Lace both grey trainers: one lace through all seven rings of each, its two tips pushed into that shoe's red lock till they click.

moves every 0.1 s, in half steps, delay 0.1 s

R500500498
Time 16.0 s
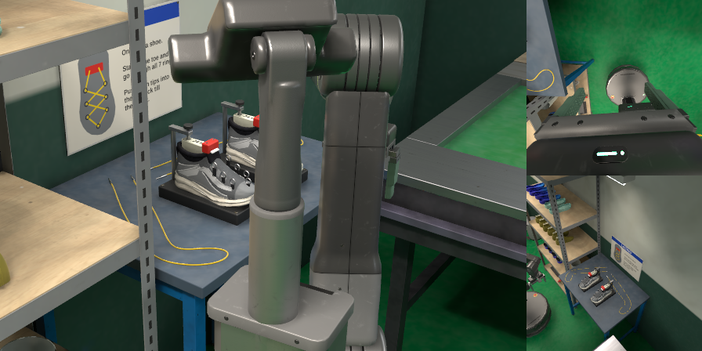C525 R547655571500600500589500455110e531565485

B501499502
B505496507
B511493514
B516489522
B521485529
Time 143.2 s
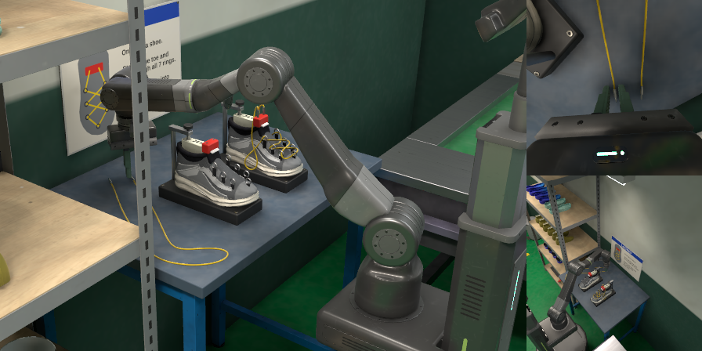C525 R426706682500600500406500466016e505623638

R501520502
R502510499
hold
R503500500
hold
R503500500500500500484
hold
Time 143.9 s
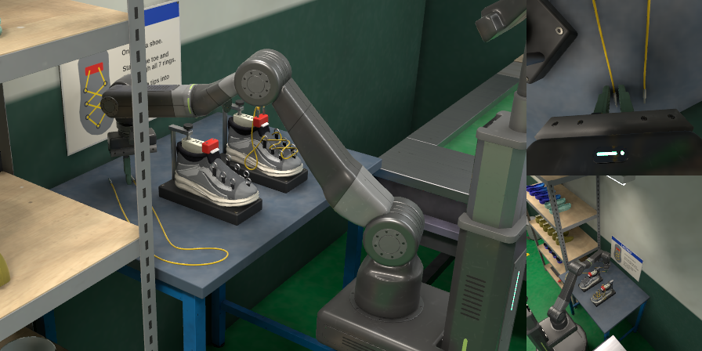C525 R425709682500600500405500468016e503625639

hold
hold
R503496498
R507480495500502500500
R511456492
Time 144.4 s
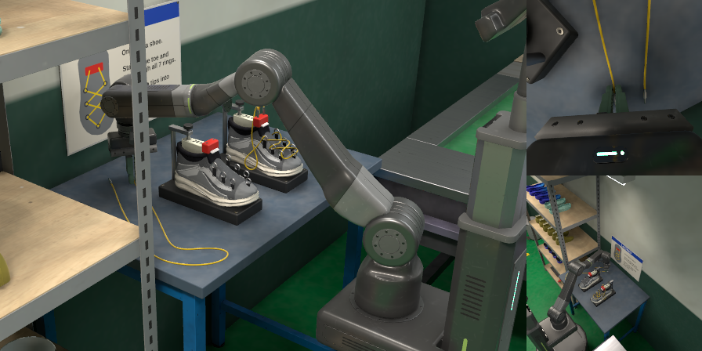C525 R426709682500600500405500468004e504625639

R518428487500506500500
R519408479500508500500
R511406463500514500500
R501418450500518500500
R496442449500518500500
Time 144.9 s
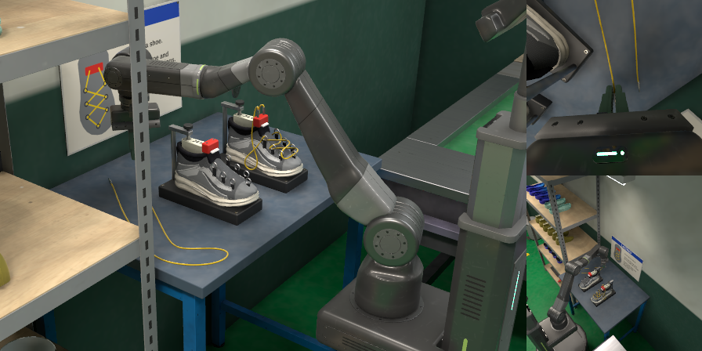C525 R429688675500600500403500477004e510618635

R490462455500518500500
R491478463500516500500
R495484465500514500500
R505480452498518501500
R516476437498526501500
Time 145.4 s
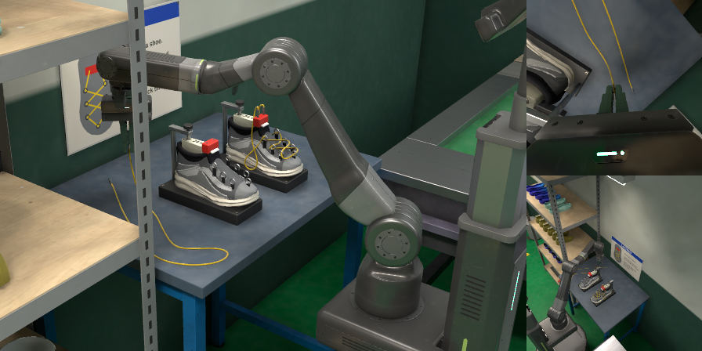C525 R426680664500600500400500492004e512615629

R540480428500530500500
R567488428500530500500
R590494429500530500500
R602496430500530500500
R605498430499528498500
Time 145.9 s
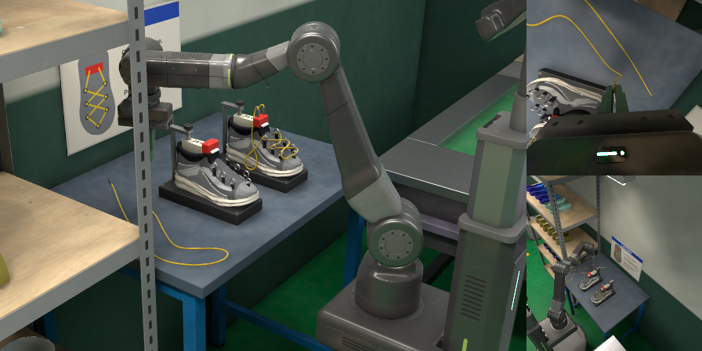C525 R442677644500600501402499520004e528605620

R608500431499524498500
R609502432499520498500
R610500434500518500500
R609500435500516500500
R607502436499514498500
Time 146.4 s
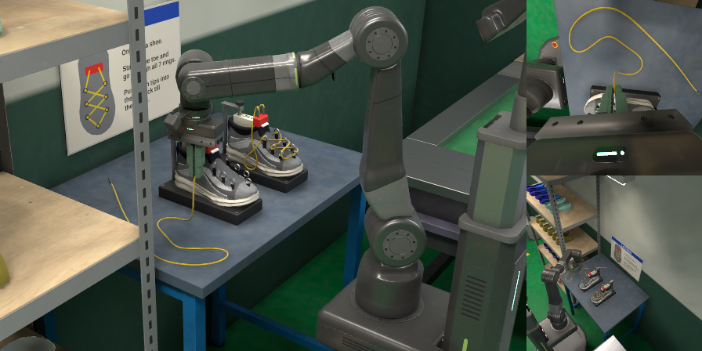C525 R471677626499600501408499540004e557595614

R594502446499512498500
R576504458498510501500
R551508481501510504500
R527512508505510507500
R503520539508510511500
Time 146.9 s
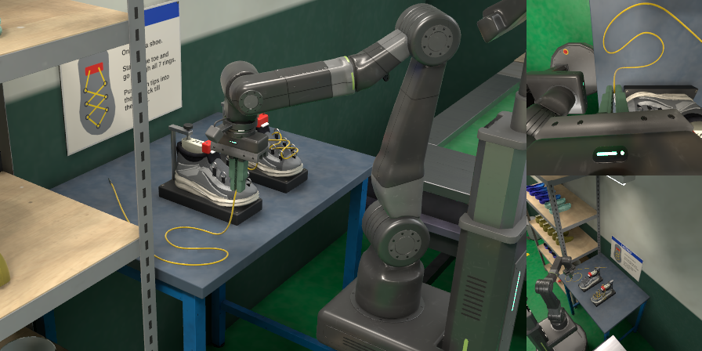C525 R492679615497600502413497550004e581593616

R489528564510510517500
R484528570511508519500
R488526563512506516500
R496522547507504510500
R503516532503502505500
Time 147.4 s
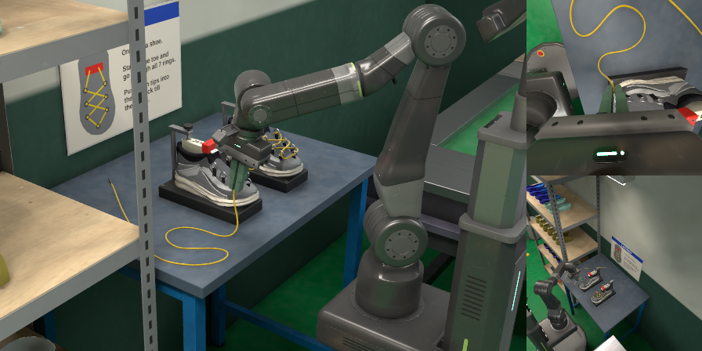C525 R489686631484598511419481555004e584594616

R504508519
hold
hold
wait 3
R498500501
hold
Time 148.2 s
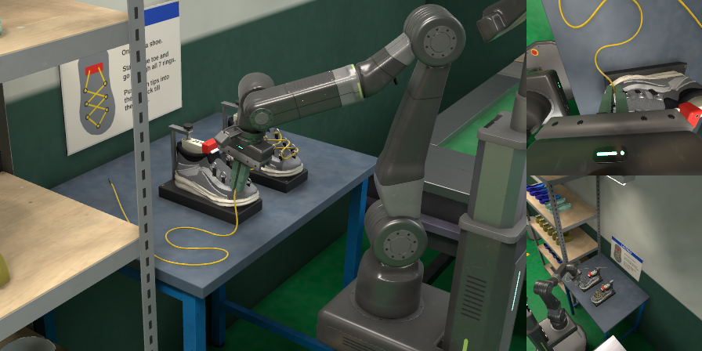C525 R490688634483598512419479555004e584594616

hold
hold
R505500507
R511500512
R516500518
R515498521
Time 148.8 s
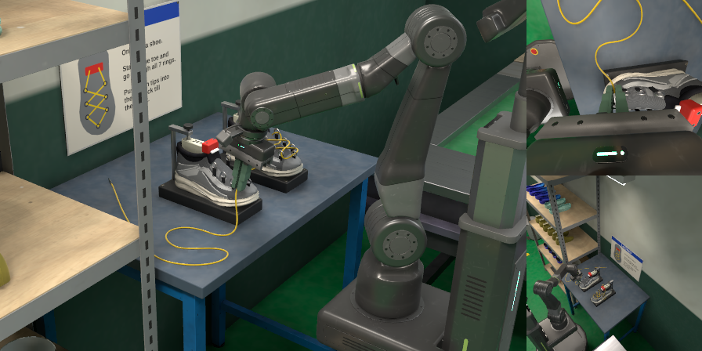C525 R491688636483598512419479555004e584594615

R512498521
R512500516
R507500510
hold
hold
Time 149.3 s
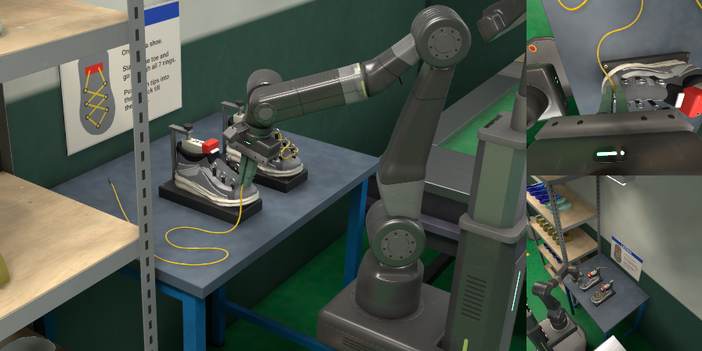C525 R494688640483598512419479555004e587594615

R500500500500500500510
hold
hold
hold
R502498499
R503486498
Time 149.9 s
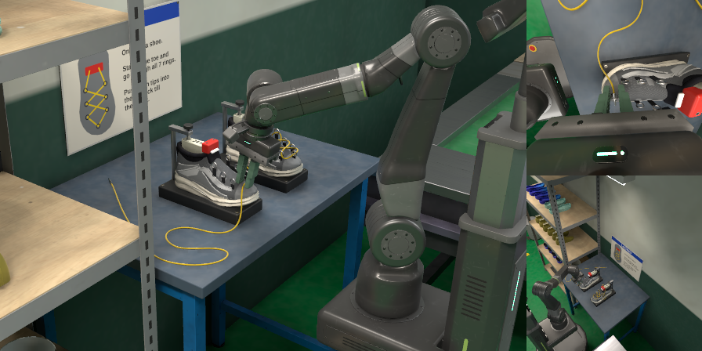C525 R494688640483598512419479555014e587594615

R506476498498500501500
R509480506491498509500
R515492514483496514500
R523502525475494520500
R524508530473492524500
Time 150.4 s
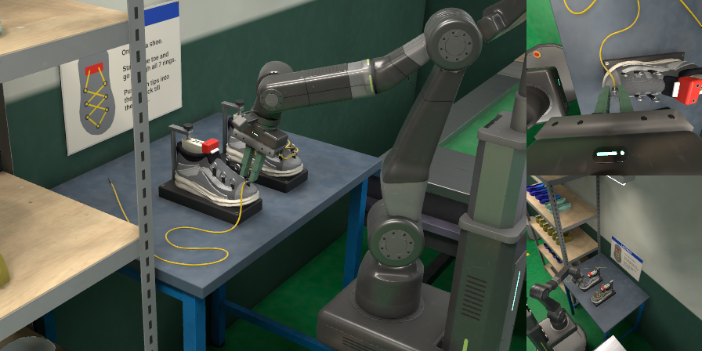C525 R497684642475597503420478556014e592595614

R516514523479492519500
R504520512488496511500
R495524503493498505500
R492524499
hold
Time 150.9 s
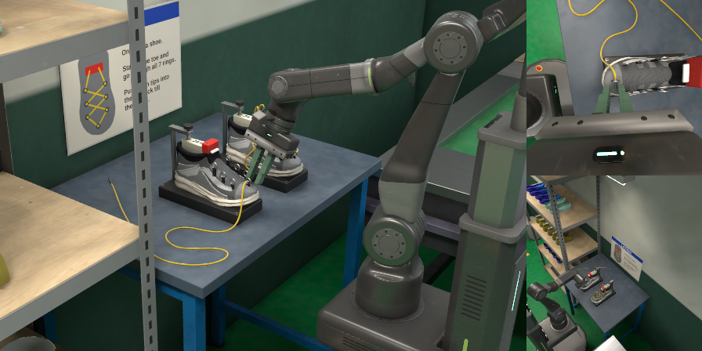C525 R499689646463592487420476555014e592595609

R499504498
hold
hold
hold
hold
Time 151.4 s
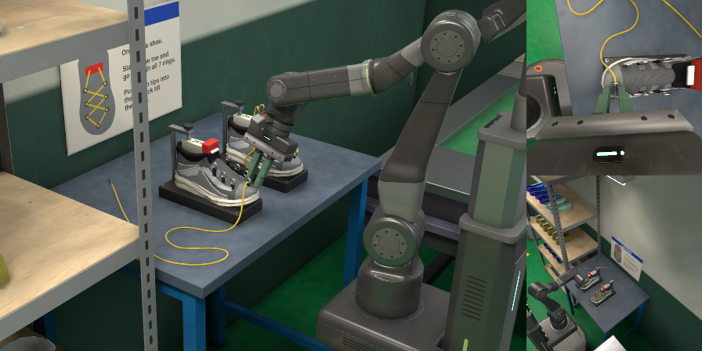C525 R498690645464592488420476555014e591594610

hold
hold
hold
hold
hold
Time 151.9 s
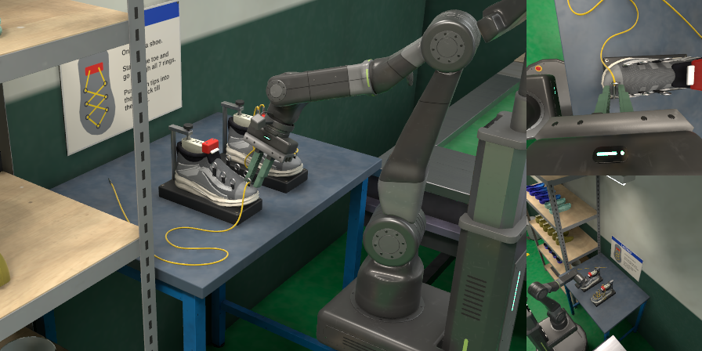C525 R498690645464592488420476555014e591594610

R500500500500500500486
hold
hold
hold
hold
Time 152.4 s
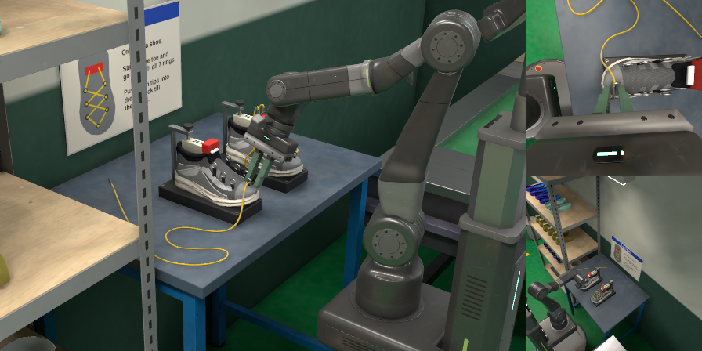C525 R498690645464592488420476555006e591594610

hold
hold
R506496508
R514488520500502500500
R518472522500510497500
R516454518503516493500
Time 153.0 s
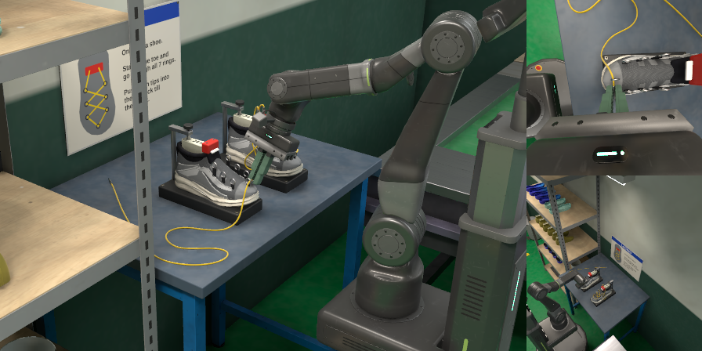C525 R500689647463592488421476556004e591595609

R513430525501520492500
R511410536501524492500
R510394545503528490500
R509386550503530490500
R510382552503530490500
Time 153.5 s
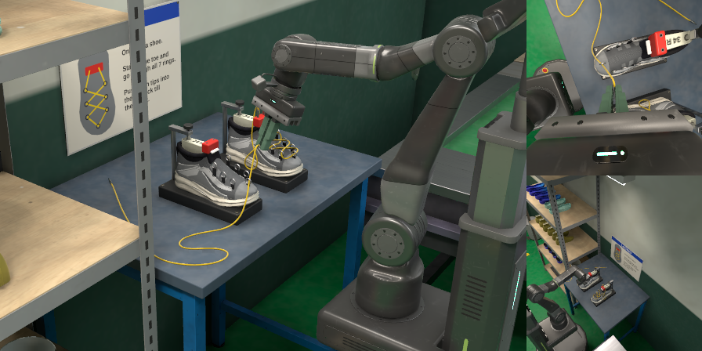C525 R503669656468595496432480570004e596596606

R509382555503530490500
R509380555504528492500
R508382553504528492500
R509390547503528493500
R507402544501526492500
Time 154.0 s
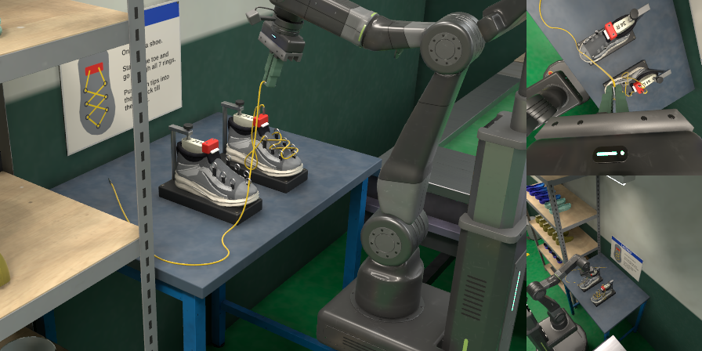C525 R506636670476597507452482586004e590594607

R505424535501520494500
R503452525502516496500
R501484512500514497500
R498514501497516500500
R497548492496524501500
